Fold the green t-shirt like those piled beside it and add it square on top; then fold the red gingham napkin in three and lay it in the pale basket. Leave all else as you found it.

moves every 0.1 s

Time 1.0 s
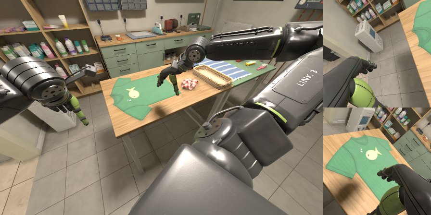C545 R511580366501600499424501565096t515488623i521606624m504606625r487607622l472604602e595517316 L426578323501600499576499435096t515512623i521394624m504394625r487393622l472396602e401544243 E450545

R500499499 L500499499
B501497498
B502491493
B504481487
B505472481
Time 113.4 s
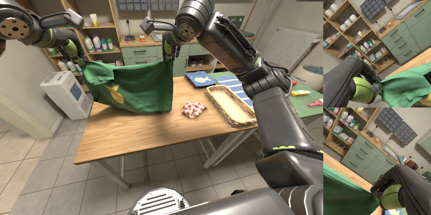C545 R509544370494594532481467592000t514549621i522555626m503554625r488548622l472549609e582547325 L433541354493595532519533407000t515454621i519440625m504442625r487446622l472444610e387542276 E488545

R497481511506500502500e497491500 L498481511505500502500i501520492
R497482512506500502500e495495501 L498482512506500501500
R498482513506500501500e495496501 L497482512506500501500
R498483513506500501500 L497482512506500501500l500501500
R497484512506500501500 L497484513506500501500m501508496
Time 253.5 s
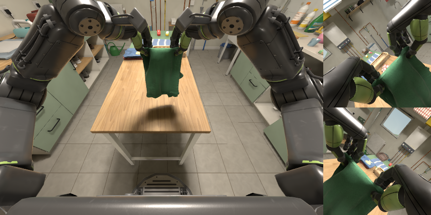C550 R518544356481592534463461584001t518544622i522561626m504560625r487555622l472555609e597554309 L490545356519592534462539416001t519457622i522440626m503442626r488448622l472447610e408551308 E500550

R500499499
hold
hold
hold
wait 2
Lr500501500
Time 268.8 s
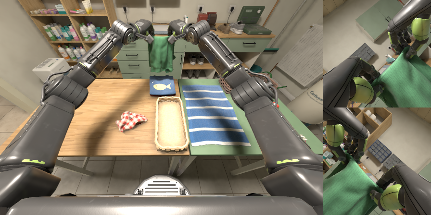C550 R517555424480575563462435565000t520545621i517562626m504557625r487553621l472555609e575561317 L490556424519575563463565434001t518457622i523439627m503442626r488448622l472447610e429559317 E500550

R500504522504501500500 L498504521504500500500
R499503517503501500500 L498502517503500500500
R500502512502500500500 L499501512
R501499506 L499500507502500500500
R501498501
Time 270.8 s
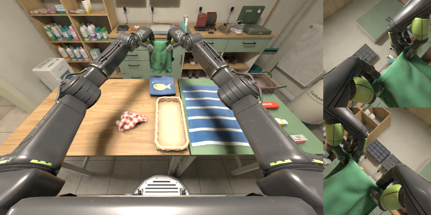C550 R516565433481572566462432563000t520546621i517562626m504557625r487553621l472555609e564561318 L489566433519572566463568437001t518457622i523439627m503442626r488448622l472447610e439560318 E500550

R500511487499500500500e514511497 L499511487499499500500
R501510483 L500510484
R501510482498500500500 L500510483498500500500
R500510484 L500510483
R500510485498499500500 L499510485499500500500e488511495
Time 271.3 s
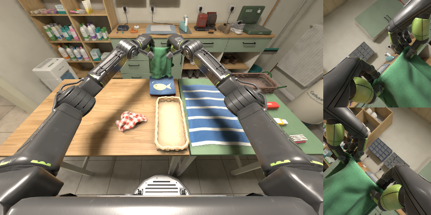C550 R516571426481574565462434565000t520546621i517562626m504557625r487553621l472555609e572568316 L489572426519574565463566435001t518457622i523439627m503442626r488448622l472447610e432568316 E500550

R500511485498499500500 L500511486498500500500e490508496
R500511486498500500500 L500511486
R501510486498500500500 L500511486498500500500
R501510486498500500500 L500510486498500500500
R501510486498500500500 L501510486498500500500
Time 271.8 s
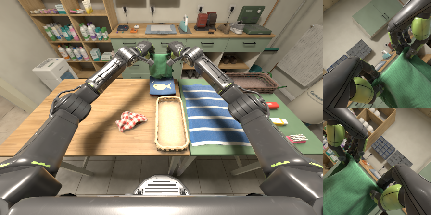C550 R516578419481576562462436567000t520546621i517562626m504557625r487553621l472555609e578575313 L489578419519576562463564433001t518457622i523439627m503442626r488448622l472447610e426574313 E500550

R501511487497500500500 L500511487497500500500
R501510488 L501510488
R500509489498500500500 L500508489498500500500
R501506491498500500500 L500506491
R501504494 L500504494499500500500
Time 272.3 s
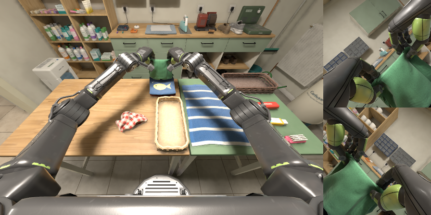C550 R517583414480579559462439569000t520546621i517562626m504557625r487553621l472555609e581579311 L489584414519578559463561430001t518457622i523439627m503442626r488448622l472447610e423578311 E500550

L500502496499500500500
R500500498
hold
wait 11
R501500497499500500500 L500501497
R501503495 L500503495
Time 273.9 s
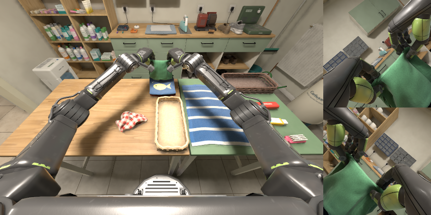C550 R517584413480579558462439570000t520545621i517562626m504557625r487553621l472555609e581580311 L489585413519579559463561430001t518457622i523439627m503442626r488448622l472447610e423579310 E500550

R501505492499500500500 L500505492499500500500
R501507490 L500507490498500500500
R501508489499500500500 L501509489
R501509488498500500500 L501509488498500500500
R501510487498500500500 L501510488498500500500
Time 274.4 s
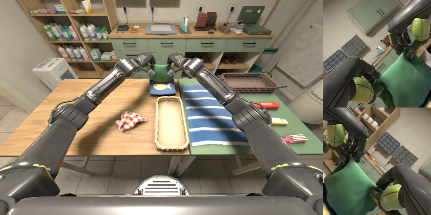C550 R517588408480580556462441571000t520545621i517562626m504557625r487553621l472555609e584584308 L490589408519580556463559428001t518457622i523439627m503442626r488448622l472447610e421582308 E500550

R501510488498500500500 L501510488498500500500
R502510488497501500500 L501510488498500500500
R501509487 L501509488498500500500
R501510487498500500500 L500509487498500500500
R501510488 L500510487498500500500
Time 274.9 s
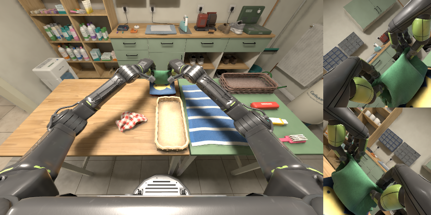C550 R517594402481582553462444574000t520545621i517562626m504557625r487553621l472555609e587588305 L490595402519583553463556426001t518457622i523439627m503442626r488448622l472447610e419587305 E500550

R501510488498500500500 L501510488498500500500
R501510488497500500500 L501510488498500500500
R501510488497500500500 L501510488498500500500
R501510488498500500500 L501510488498500500500
R501510488498500500500 L500510488498500500500
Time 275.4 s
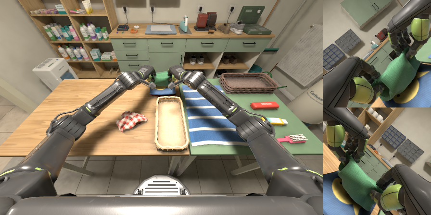C550 R518601395481585550462447576000t520545621i517562626m504557625r487553621l472555609e589592301 L491602395519584550463553424001t518457622i523439627m503442626r488448622l472447610e417591302 E500550

R501510488497500500500e506502495 L500510488497500500500r500501499
R501510488497500500500 L501510488497500500500
R501510488497500500500 L501509488498500500500
R501510488497500500500 L501510488497500500500e496502496
R501509488497500500500 L501509488497500500500
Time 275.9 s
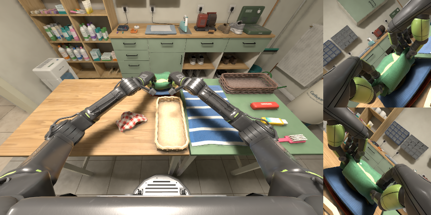C550 R518607389481587545462451578000t520545621i517562626m504557625r487553621l472555609e592595298 L491608389519587546463549421001t518457622i523439627m503442626r488449622l472447610e415594299 E500550

R501509489497500500500 L500509489497500500500
R501507490497500500500 L500508490497500500500
R501505492 L500506492497500500500
R500504494498500500500 L500504494
L500501496499500500500
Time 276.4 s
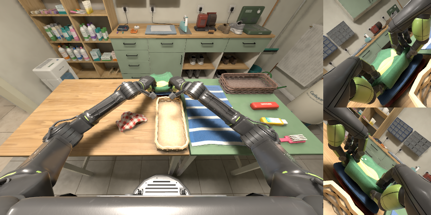C550 R519612385481589541462455581000t520545622i517562626m504557625r487553621l472555609e593597296 L491613385519589542463546419001t518457622i523439627m503442626r488449622l472447610e414595298 E500550

R500499498 L500500498
hold
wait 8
R500498500t499523488i503479492m500493496l500501500 L500498500t501474487i497522491
R500497501t497510495i503486495m500498498r500504500l500505500 L501497501t499487494i498514495m501505497r500496500l500496500
R499497502t495491501i503498498m500505500r500509500l499510500 L502496503t497506500i499501498m501496499r500489500l499489500
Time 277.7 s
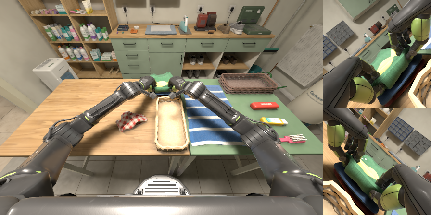C550 R519611385481589541462455581000t521545622i519562626m504558625r487554621l472556609e593596297 L492612385519589541463545419001t518457623i522439627m503442626r488448621l473446610e414595298 E500550

R498496503t494486503i502501500m500506501l500506500 L502496503t497511502i499499499m501496500l500492500
R498496502t494479503i501510500m500512501r500512500l500509500 L501496503t497519502i499490499m501488500r500487500l500487500
R498496502t496482501i501511500r500509500l501509500 L501496502t498518501i499489499r500490500l500490500
Rt499492500i500506500m500505500 L501496501t499510500i500493500m500494500l500492499
R500497499t500499500i500501500 L500497499t500501500i500499500
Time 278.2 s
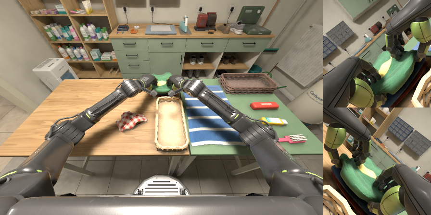C550 R518610386481589541462455581033t514522624i521570625m504570625r487569621l473570609e592595298 L492611387519589541463545419033t515478624i520430625m504430625r488431621l472429609e415594299 E500550

R501494497499500500500t501502500 L500495497499500500500
R501490496i500499500 L499491496498500500500
R502486494498500500500 L498486494497500500500
R503484492496500500500 L497483492496500500500t500499500
R503481491495500500500 L496481490495500500500
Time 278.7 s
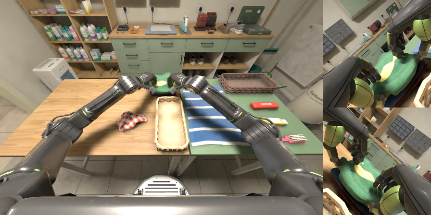C550 R519605384481591537462458583031t515524624i521569625m504570625r487569621l473571609e594593299 L492606384519591537463541417031t515476624i521431625m504430625r488430622l472428609e414591301 E500550

R504479490494500500500 L495479489495500500500
R505479489493500500500 L494479489494500500500
R506479489493500500500 L492480489493500500500
R507480489493500500500 L492481488492500500500
R507481488492500500500t500498500i500502500m500502500r500502500l500503500 L491481488492500500500t500502500i500498500m500498500r500498500l500498500
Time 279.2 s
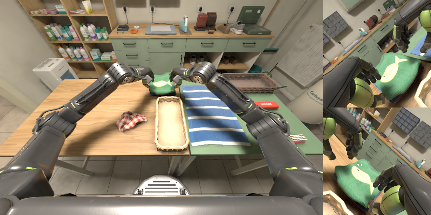C550 R522595378481595526462469587031t515524624i521569625m504570625r487569621l473571609e596586301 L488596378519595525463531412030t515476624i521431625m504430625r488430622l472428609e411584303 E500550

R508481488492500500500 L490481488493500500500
R508481489493500500500t500497500i500504500m500503500r500504500l500504500 L489482488493500500500t500504500i500496500m500497500r500497500l500496500e492485502
R509483489493500500500 L489482489493500500500e491485501
R510483489493500500500 L487483489493500500500
R511484490494500500500 L486484489493500500500
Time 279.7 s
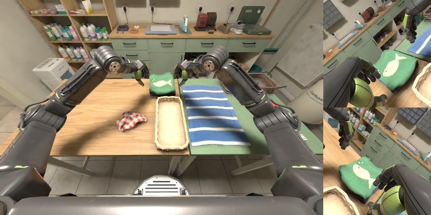C550 R526585371481597512462481591037t515521624i521573625m504573625r487574621l473576609e599579303 L482586372519597512463519409038t515480624i521426625m504427625r488427622l472424609e406576303 E500550

R512485490494500500500e508486500 L486485490494500500500
R512486491494500500500e507487500 L486487491494500500500
R512488492495500500500 L486488491495500500500
R509491494496500500500 L489491493496500500500
R507493495497500500500 L492493495497500500500
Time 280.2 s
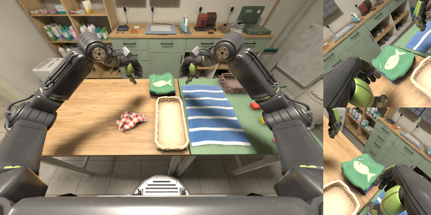C550 R533579367481598502462490592038t515521624i521574625m504573625r487574621l473576609e602573303 L474580367519598502463509408038t515480624i521426625m504427625r488426622l472424609e402572302 E500550

hold
hold
L500499499
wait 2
Rt515505501i500511500m500505501r500501500
Rt541526493i502532497m500526503r500513502l499504499
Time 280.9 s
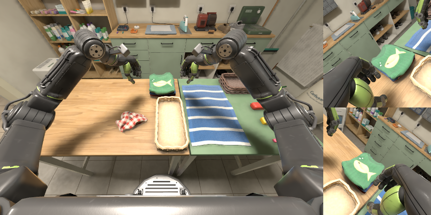C550 R533578366481598501462492592039t518521625i521576626m504574626r487574621l473576609e603573303 L473579366519598501463508408038t515480624i521426625m504427625r488426622l472424609e402571302 E500550

Rt551547477i504554483m500551497r498538498l494518496
Rt535561461i505551477m500563482r496554487l491531490
Rt497562455i504535477m500550476r496552476l490536481
Rt491537470i502515487m501522486r498532479l493528480
Rt486518487i500506493m501510491l497514487
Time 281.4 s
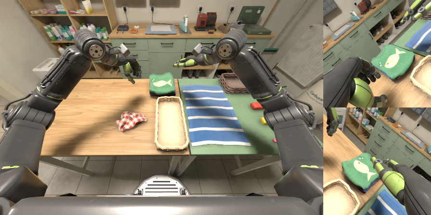C550 R533578366481598501462491592030t562600576i527641600m504648608r483640602l461617592e603573303 L473579366519598501463508407038t515480624i521426625m504427625r488426622l472424609e402571302 E500550

Rt493504498i500503497m500505494r500505495l499506494
Ri500502498 L500499498
R497502502502503499500t499500501 L497499495
R493504507504506499500t498501500m500501499 L493499492500499501500
R488507511506508498500t499501500 L489500487
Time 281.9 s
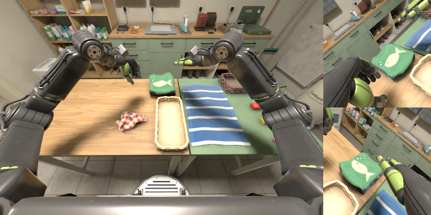C550 R532579368482598505466489594030t556604575i527643597m504653602r483645598l460623585e601573303 L472579365518598501463508407038t515480624i521426625m504427625r488426622l472424609e400571301 E500550

R485510514508511497500t501500500 L486500484500499502500
R483513516509513497500t500500499 L484501481500498503500
R482515517509513496500t501500500 L483502480500498503500t500502500i500499500m500498500r500498500l500499500
R483517518509513496500t499500500 L483503479500499503500
R484517519509511496500 L484503480499498503500t500501500
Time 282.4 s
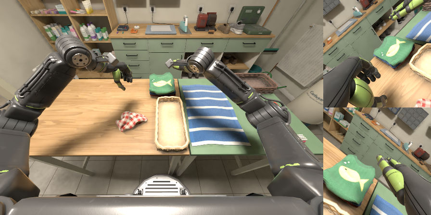C550 R524586378490597521486477596030t557604574i527643597m504653602r483645598l460623585e591577308 L464580356514599502466507406040t515481624i521426625m504426625r488425622l472423609e392571293 E500550

R484518519508509496500 L484503480499498503500
R485518518507508497500 L485504480500498503500
R487519518507506498500 L485505480500498503500
R488520518507504499500 L486505480499498503500t500502500i500498500m500498500r500498500l501497500
R489520518506502500500 L486505480499498503500
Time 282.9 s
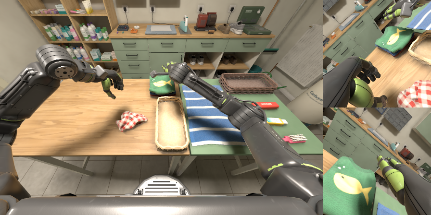C550 R516598390500593537500463593030t555604574i527643597m504653602r483645598l460623585e579583311 L454584345508600502469504405042t515481624i521425625m504425625r488424622l472422609e384570283 E500550

R490521517505500500500 L487506481499498503500t500504500i500496500m500496500r500496500l500496500
R491522517505500500500e488506500 L487508481499498503500
R491522517505500500500 L488509482499498503500
R493520515505500500500 L489509483500498503500
R494519512504499500500 L491509485500499503500
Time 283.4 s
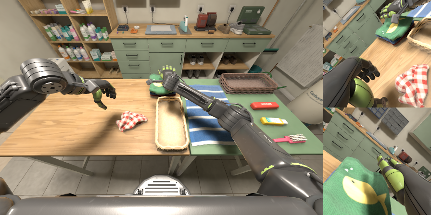C550 R510610401500590545500455590030t555604574i527643597m504653602r483645598l460623585e572587311 L446589335503600501473502404049t515485624i521421625m504421625r487420622l472418609e378568272 E500550

R496515510 L493507488499499503500
R497511507502500501500 L495504492
R499508506 L498502495
R501507506
R502506506
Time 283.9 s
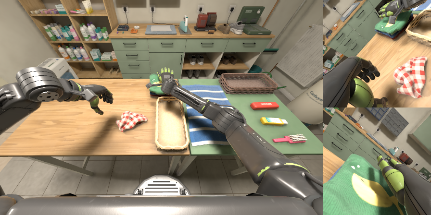C550 R509617406500588547499453588030t555604574i527643597m504653602r483645598l460623585e567589310 L443591331500600500474500403049t515485624i521421625m504421625r487420622l472418609e376567268 E500550

R501506505
R500507505
R501507504
R501507504
R501507504
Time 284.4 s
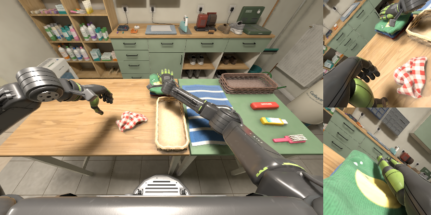C550 R509621409500588547500453588030t555604574i527643597m504653602r483645598l460623585e564590310 L443591331500600500474500403049t515485624i521421625m504421625r487420622l472418609e376567268 E500550

R501508503
R501508503
R501508502
R501507502
R501504501
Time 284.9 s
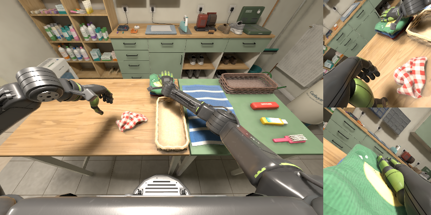C550 R509627411500588547500453588030t555604574i527643597m504653602r483645598l460623585e561591310 L443591331500600500474500403049t515485624i521421625m504421625r487420622l472418609e376567268 E500550

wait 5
R502499500
hold
hold
R501498499
hold
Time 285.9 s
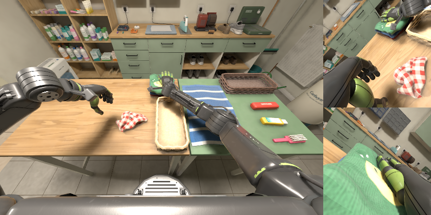C550 R509627411500588547500453588030t555604574i527643597m504653602r483645598l460623585e561591310 L443591331500600500474500403049t515485624i521421625m504421625r487420622l472418609e376567268 E500550

hold
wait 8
R501500500499500500500
R501502500498500500500
R500502500498500500500
R501502501498500500500
